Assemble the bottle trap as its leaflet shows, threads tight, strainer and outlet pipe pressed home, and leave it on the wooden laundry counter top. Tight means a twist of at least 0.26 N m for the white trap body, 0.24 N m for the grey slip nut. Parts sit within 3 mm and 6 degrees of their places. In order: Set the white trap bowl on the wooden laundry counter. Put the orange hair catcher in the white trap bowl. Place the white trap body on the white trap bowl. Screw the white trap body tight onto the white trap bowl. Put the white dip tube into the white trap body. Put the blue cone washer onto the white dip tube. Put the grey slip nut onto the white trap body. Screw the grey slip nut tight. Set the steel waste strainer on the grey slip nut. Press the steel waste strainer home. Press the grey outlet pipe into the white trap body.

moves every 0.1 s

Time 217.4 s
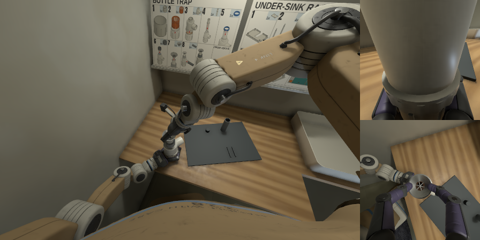C551 R489608318463589525559503580031t500476646i500523646e563522311 L498655326579507560561500420001t500514640i500496641e431609246

R501507499
R501509499
R502512499
R502512499t500499501i500503501
Rt500498501i500501501
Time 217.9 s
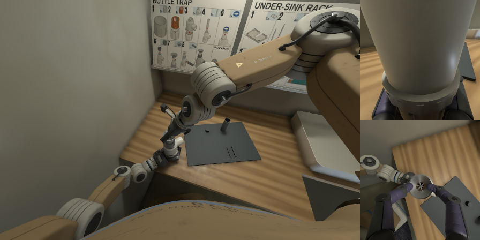C551 R488608318461589525559504581029t500477644i500522646e563524312 L498655327580506560560500420001t500514640i500496641e431608248

Rt500501501i500496500
Rt500505500i500491498
R503511500500500497500t500507499i500488496
Rt500497503i500505501
Rt500495504
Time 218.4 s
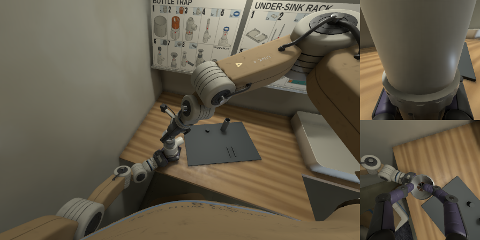C551 R488608318461589523559505581022t500479644i500517645e564524312 L498655327580506560560500420001t500514640i500496641e431608248

Rt500494504
Rt500495504
Rt500495504i500503501
hold
R500499499500500500500t500494503i500504501 L500499499500500500500
Rt500494503
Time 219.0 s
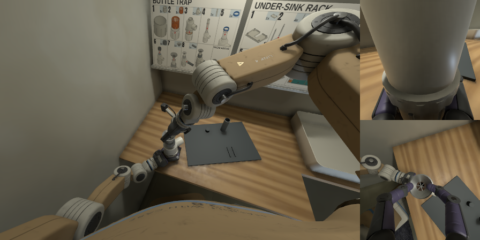C551 R489608318460589522559506581029t500476647i500522646e565524312 L498655327580506560560500420001t500514640i500496641e431608248

Rt500494502i500504501
Rt500501499i500501500
Rt500503498
R501499499501500499500t500493498i500513500
R503497500502500499500t500485499i500523500
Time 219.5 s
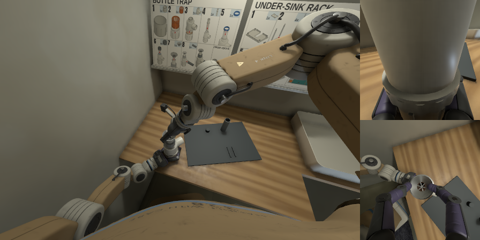C551 R488608318461589523559505581037t500472647i500525646e564524311 L498655326580506560560500420001t500514640i500496641e431608247

R503496500502500499500i500524499
R502496500502500498500i500521499
R501497500502500498500i500517499
R500497499503500498500i500503500
R500498498i500493501
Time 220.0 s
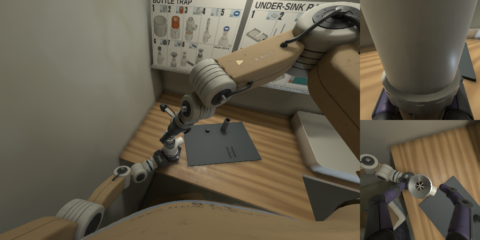C551 R489607318463589527559500581075t500459646i500551645e562522311 L498655326580507560560500420001t500514640i500496641e431609247

Ri500491501
hold
hold
Ri500498500
R500500499
R500501499
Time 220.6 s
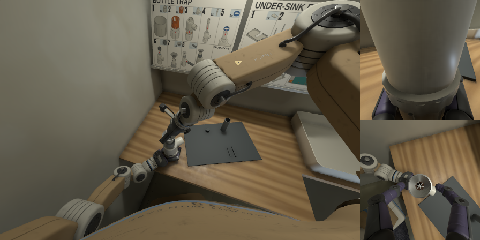C551 R489607318464589527559499581066t500459646i500541646e561522311 L498655326580506560560500420001t500514640i500496641e431609247

R500502499
R500503499
R501506499
R501507499
R500507499
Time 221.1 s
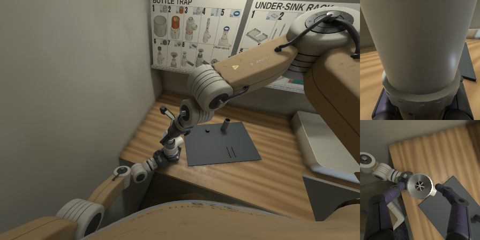C551 R489610318464589527559499581066t500459646i500541646e561524311 L498655326580506560560500420001t500514640i500496641e431609247

R500505498
hold
hold
hold
Rt500505500i500495500
hold
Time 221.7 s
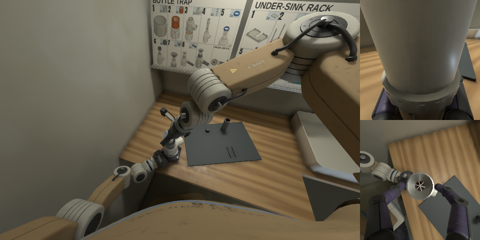C551 R489611318464589527559499581061t500461646i500539646e561525311 L498655326580506560560500420001t500514640i500496641e431609247

Rt500505500i500495500
Ri500496500
Rt500511498i500484497
Rt500503499i500496499
Rt500507499i500490499
R500498499t500509499i500488498
Rt500507499i500491499
Rt500505499i500493499
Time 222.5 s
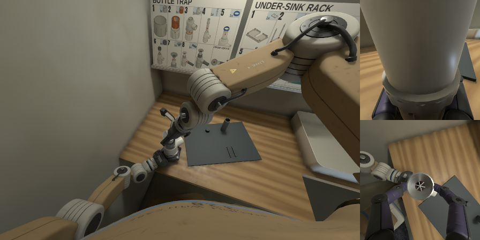C551 R489612318464589527559499581050t500466646i500533646e561525311 L498655326580506560560500420001t500514640i500496641e431609247

Rt500504499i500495499
Rt500503500i500496500
Rt500503500i500497500
R501497499t500502500i500498500
R501496499
R500496499t500502500
Ri500498499
hold
Rt500502499
hold
Rt500504499i500494499
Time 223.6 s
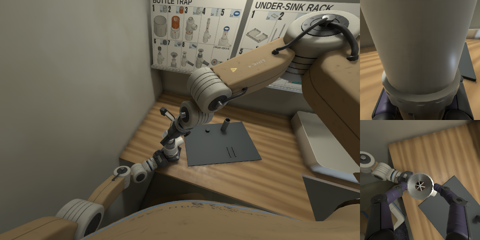C551 R489611318464589527559499581054t500465646i500535647e561525311 L498655326580507560560500420001t500514640i500496641e431609247

R501497498t500502500i500497500 Lt500490495i500507498
Rt500500501i500501500 Lt500500499i500500501
Rt500498500i500503500 Lt500502500i500498500
Rt500496500i500504500 Lt500502500i500497500
Rt500496500i500504500 Lt500510502i500485502
Rt500496500i500502500 Lt500518504i500476504
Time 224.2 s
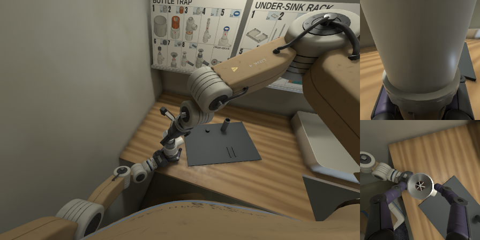C551 R489610318464589527559499581062t500461647i500539647e561524311 L498655326580507560560500420016t500521641i500488642e431609247

Rt500498500 Lt500521505i500473504
Lt500512503i500484502
Lt500499501i500496501
hold
Lt500495500
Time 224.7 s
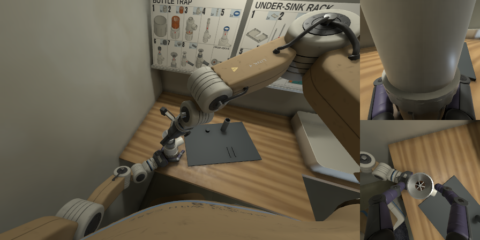C551 R489610318464589527559499581064t500459647i500540647e561524311 L498655326580506560560500420053t500535646i500466646e431608247

Lt500498500
hold
R500498499
R500492499501501500500
R500482499501503500500
R505472500502505501500
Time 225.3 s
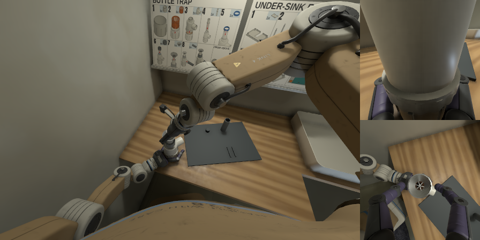C551 R489606318464589529561499579064t500459647i500540647e561522311 L498655326580506560560500420050t500534646i500467646e431608247

R513466504502506501500
R525474511502508501500 L499498498
R538492517503509501500 L497497497
R546506521504511502500 L496494496
R549512522504513502500 L497488496
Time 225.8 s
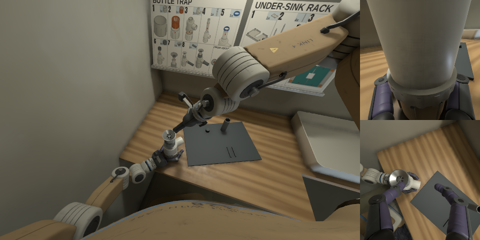C551 R505600326467586539573497569064t500459647i500540647e574517310 L496654325580506560560500420050t500534646i500467646e431609245

R549513522505515502500e535511499 L499483496
R548513522506517502500e532512498 L500480498501501500500
R547512522506518503500e529514497 L500479499501501499500
R547512521506519503500e528515496 L500479499
R547512521506519503500e528514494 L500480499501501498500
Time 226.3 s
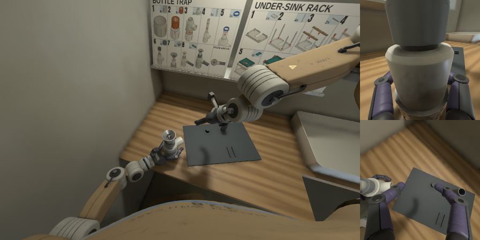C551 R528607337476581554589496546064t500459647i500540647e591524308 L496645325580506560560500420050t500534646i500467646e431611237

R546512521506518503500 L500480499
R546512522506517502500 L501483500
R547512522506516502500 L504488501501500499500
R547512522505514502500 L504494502
R547512522504512502500 L502497501
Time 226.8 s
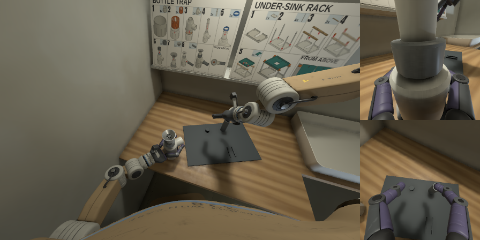C551 R552613350490574566598498518064t500459647i500540647e607532302 L497639326581504559559500419050t500534646i500467646e432611236

R542515520504510501500
R535521516504509501500e520518486
R523525511503507501500e510517494
R510525505503505501500
R501517500502503501500
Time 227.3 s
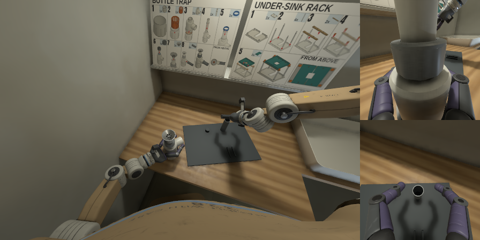C551 R568626358499570571600499502064t500459647i500540647e616541296 L497639326581504559559500419050t500534646i500467646e431611236

R498507498
R498500498
hold
hold
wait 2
R498498499
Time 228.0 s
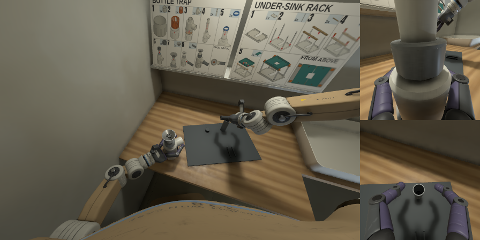C551 R568627357499570571600500502064t500459647i500540647e615543297 L497639326581504559559500419050t500534646i500467646e431611236

hold
R498498499
hold
hold
R498508499t500506500i500494500 Lt500494500i500506500
R498518498t500503499i500495499e495515501 Lt500488500i500512500
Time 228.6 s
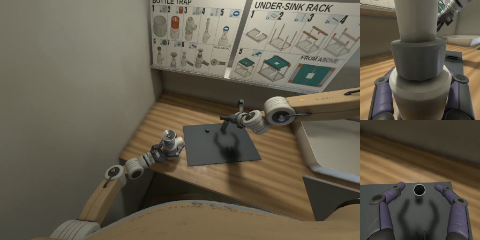C551 R567628358499570571600499502062t500460647i500539647e615544297 L497639326581504559559500419048t500532646i500468646e431611236

R498525498t500514497i500480496e497521500 Lt500488500i500512500
R498526499t500505500i500495500e496521500 Lt500492498i500511497
R499526499t500504501i500498501 Lt500482493i500527489
R499521499t500507499i500490499 Lt500472486i500541478
R499512498t500518495i500474492 Lt500470485i500542477
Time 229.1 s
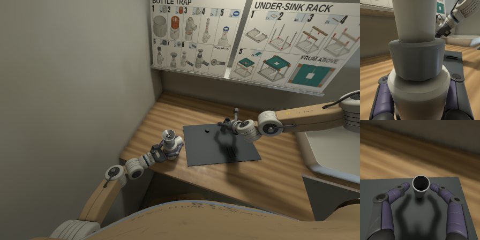C551 R567642357499570571600499501040t500471646i500527646e612553298 L497639326581504559559500419032t500524646i500476646e431611236

Rt500499500i500502500 Lt500469485i500544476
Ri500511503
Rt500493502i500512503
Rt500497501i500506501
Ri500501500
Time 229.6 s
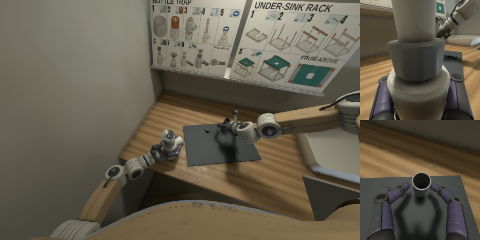C551 R567643357499570571600500502045t500469646i500531647e612554298 L497639326581504559559500419031t500523645i500476646e431611236

Rt500506500i500493500
Rt500513500i500487500
Rt500507500i500494500
Rt500509497i500486496
Rt500519492i500470487
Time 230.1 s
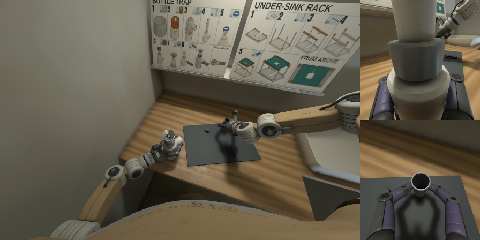C551 R567643357499570571600500502027t500479646i500522647e612554298 L497639326581504559559500419031t500523645i500476646e431611236

Rt500529485i500458476
R499497499t500529485i500458475
R499487499t500530485i500458475
R498477499499501501500i500457474
R492472497497502502500t500530485
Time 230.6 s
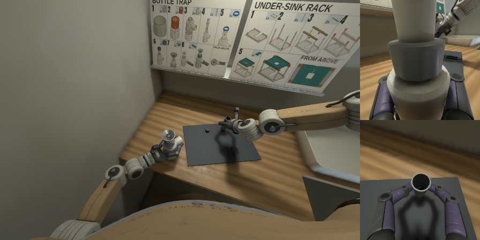C551 R566637357499571571600501501024t500480645i500521646e613552297 L497639326581504559559500419031t500523645i500476646e431611236

R483473495494502504500
R477482493491503507500
R473493492488505509500
R471500492484506512500
R471502493479507515500
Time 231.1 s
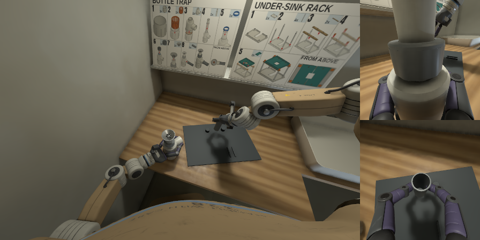C551 R556633354493581558599513494024t500480645i500521646e609548301 L497639326581504559559500419031t500523645i500476646e432611236

R472502492474509519500
R473502492472510522500
R472501493470511524500
R472502493468511525500
R472502493468511525500
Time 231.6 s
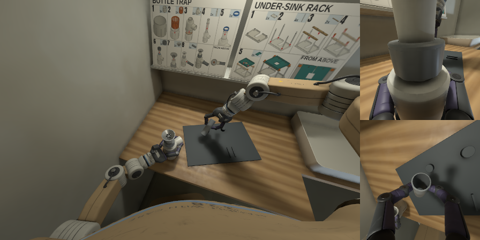C551 R539635349462592512582540459024t500480645i500521646e603549304 L497639326581504559559500419031t500523645i500476646e432611236

R473503493470511524500
R472503492473510522500
R472503491478508519500
R470503488482506515500
R470503486486505511500
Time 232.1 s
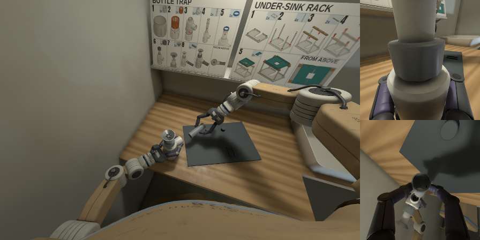C551 R524637344434573485560540431024t500480645i500521646e592559307 L497639326581504559559500419031t500523645i500476646e432611235

R473501485489504508500
R479500485492503506500
R488499490496502504500
hold
hold
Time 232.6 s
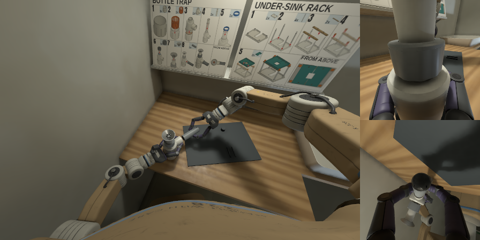C551 R517637340428566481554537425024t500480645i500521646e589563306 L498639326581504559559500419031t500523645i500476646e432611236

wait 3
R500498498
hold
R500499498
hold
hold
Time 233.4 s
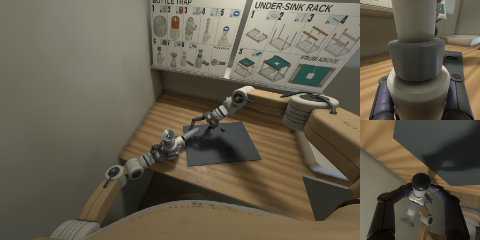C551 R517638340428566481554538425024t500480645i500521646e589563306 L497639326581504559559500419031t500523645i500476646e432611236

R496498497500499501500
R493499495499499501500
R492499495499499501500
R493499495
R494498495
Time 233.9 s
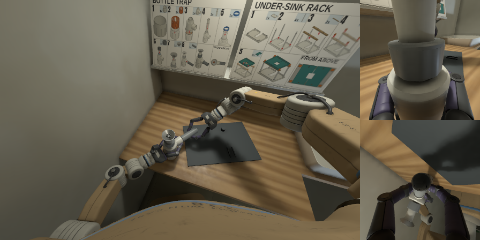C551 R515638338427565479555538425024t500480645i500521646e587564306 L498639326581504559559500419031t500523645i500476646e432611236

R494498494
R494498494
R495499495
R496499496
hold
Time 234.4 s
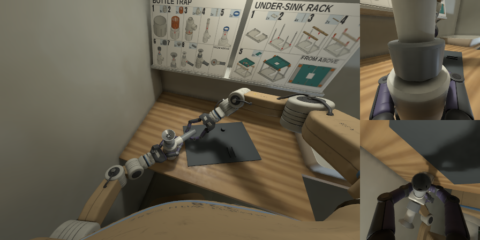C551 R512638337427565479555538425024t500480645i500521646e588565306 L498639326581504559559500419031t500523645i500476646e432611236

hold
hold
R496498496
R492498493
R490498491
R490498491
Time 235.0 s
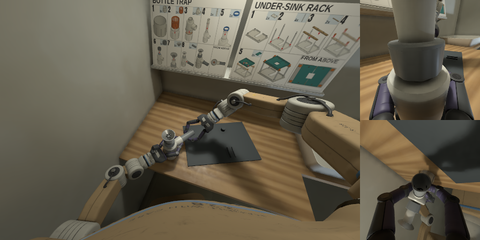C551 R510638335427565479555538425024t500480645i500521646e588566306 L498639326581504559559500419031t500523645i500476646e432611236

R491499492
R492499493
R493498494 L501498500
R494498494 L502498501
R493498494 L504498502
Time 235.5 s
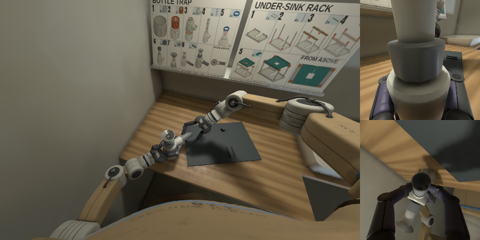C551 R507638333427566480555538425024t500480645i500521646e588567305 L497639326581504559559500419031t500523645i500476646e432611236

R493498493 L505499503
L505498503
L505498503
hold
hold
R496498495 L502498500
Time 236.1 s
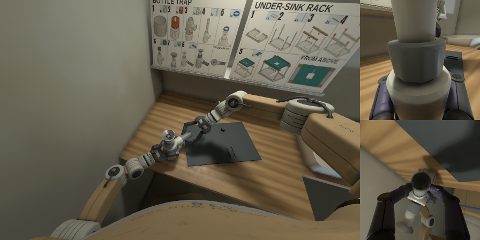C551 R507638333427566480554538425024t500480645i500521646e589567305 L498639326581504559559500419031t500524645i500476645e432611236

R498498497 L499498498
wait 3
R499498498t500516494i500475490 L500498499t500484494i500524491
Rt500501500i500499500 Lt500500501i500501500
Rt500498500i500502500 L499499499t500502500i500498500
R500497498t500496500i500503500 Lt500504500i500496500
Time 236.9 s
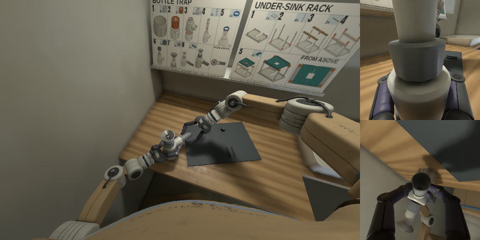C551 R507638332427565479555538425027t500478646i500522646e588567305 L497639325581504559559500419034t500525646i500475646e431612235

R505492500t500490500i500510500 L499498499t500510499i500490500
R512487502t500487500i500513500 L499498498t500525500i500477501
R516484503t500491500i500509500 Lt500526501i500474501
R518482504t500497500i500503500 L499499498
R517480504 L498499498t500507500
